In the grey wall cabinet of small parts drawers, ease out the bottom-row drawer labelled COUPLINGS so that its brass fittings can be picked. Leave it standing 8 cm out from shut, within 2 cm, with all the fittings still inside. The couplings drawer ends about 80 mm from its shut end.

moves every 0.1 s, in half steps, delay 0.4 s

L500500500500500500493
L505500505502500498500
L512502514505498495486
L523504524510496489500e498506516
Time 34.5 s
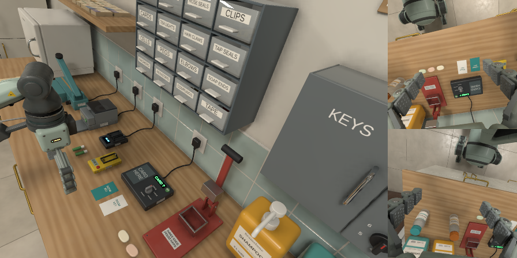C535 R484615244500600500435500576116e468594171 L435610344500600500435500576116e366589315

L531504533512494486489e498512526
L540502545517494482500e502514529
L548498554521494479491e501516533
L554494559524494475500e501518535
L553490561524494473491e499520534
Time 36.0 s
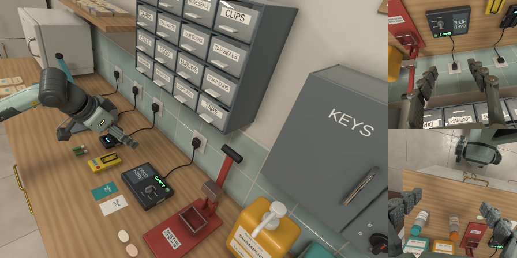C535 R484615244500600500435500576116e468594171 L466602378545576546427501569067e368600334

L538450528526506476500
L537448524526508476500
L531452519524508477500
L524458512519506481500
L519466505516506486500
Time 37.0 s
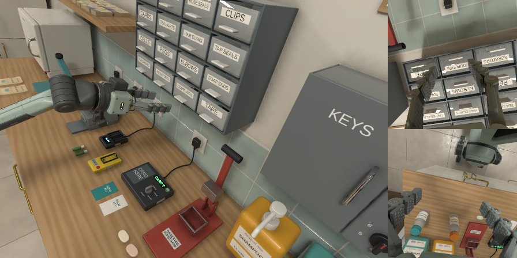C535 R484615244500600500435500576116e468594171 L485577392573529562435500576067e369603337

L510508514e510500500
L520516527e520504501
L530522539
L534522544500498500500
L536518542
L535510536500498500493
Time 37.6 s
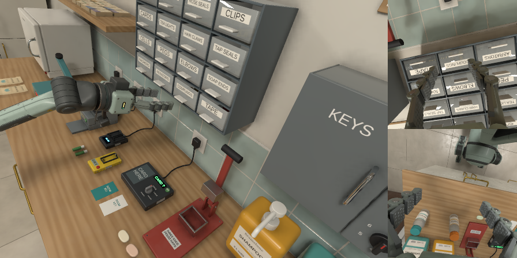C535 R484615244500600500435500576116e468594171 L487577393574526563435500576067e370603338

L528506529
L521502521500500500489
L514500514
L509500507
L504500503
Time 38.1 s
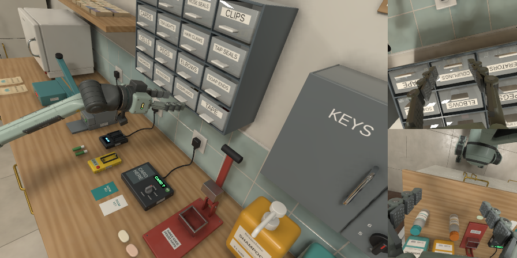C535 R484615244500600500435500576116e468595171 L496582404573526563435500576067e382607339

hold
hold
L500500502500500500472
hold
hold
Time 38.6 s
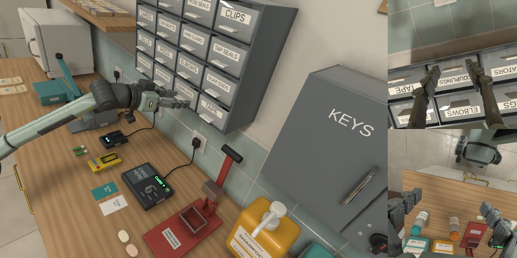C535 R484615244500600500435500576116e468595171 L500582407573527563435500576056e388609338

hold
hold
hold
hold
hold
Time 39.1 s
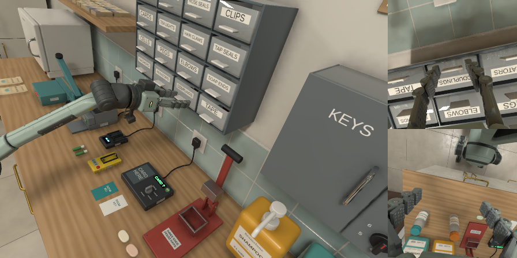C535 R484615244500600500435500576116e468595171 L500582408573526563435500576052e388610338

L494500497
L489500492
L484500487
L480500483
L475500478
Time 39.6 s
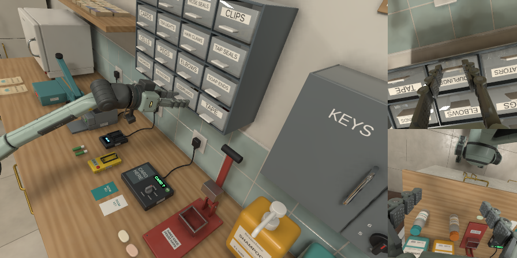C535 R484615244500600500435500576116e468595171 L500582407573526563435500576043e388610338

L471500475
L471500475
L471500475
L471500475
L473500476
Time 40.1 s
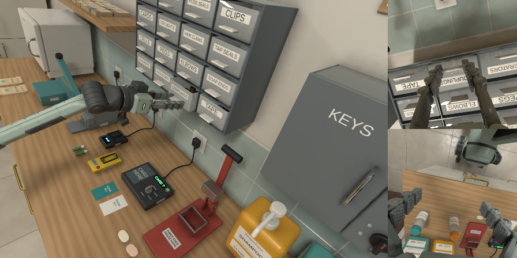C535 R484615244500600500435500576116e468595171 L495582403573526563435500576043e381608339

L477500478e469488493
L479500480
L482500483
L488500488
hold
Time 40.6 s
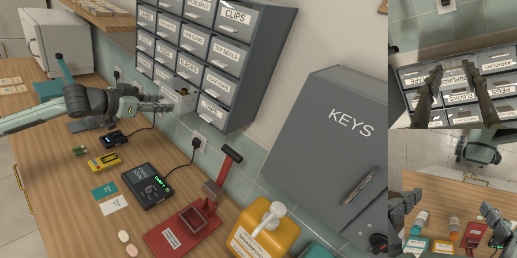C535 R484615244500600500435500576116e468595171 L488582397573526563435500576043e370606340

hold
hold
L498500498500500500513
hold
hold
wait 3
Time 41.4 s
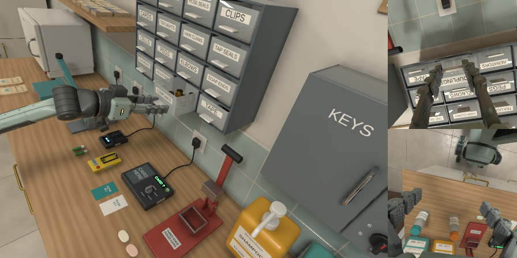C535 R484615244500600500435500576116e468594171 L484582394573526563435500576043e365604339

hold
hold
L495498495500500500525
L486496488
L473492478500500500540
L464490468500500500540e469508507
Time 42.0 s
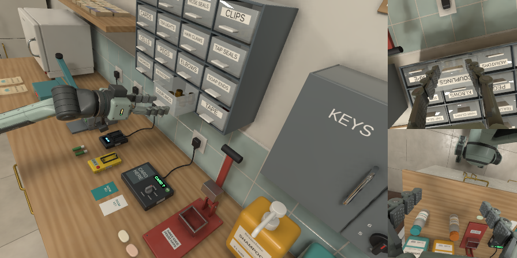C535 R484615244500600500435500576116e468594171 L484582394573526563435500576056e365604339

L461486464500500500540e467508507
L463490468500500500540e469506503
L468490473500500500533e477506505
L477494480e487508508
L487498490e493504505
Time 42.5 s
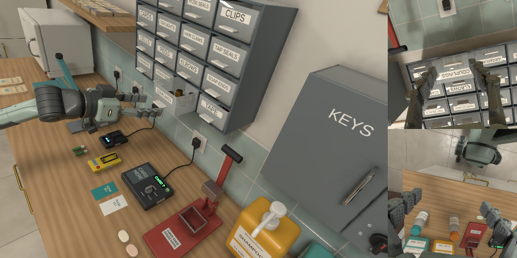C535 R484615244500600500435500576116e468594171 L478581388573526563435500576077e360605339

L497500495e500502502
hold
hold
hold
hold
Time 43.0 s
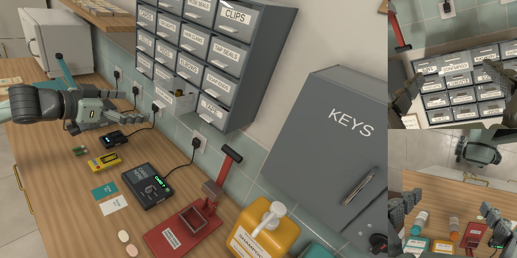C535 R484615244500600500435500576116e468594171 L471579383573526563435500576116e353606341

hold
hold
hold
hold
hold
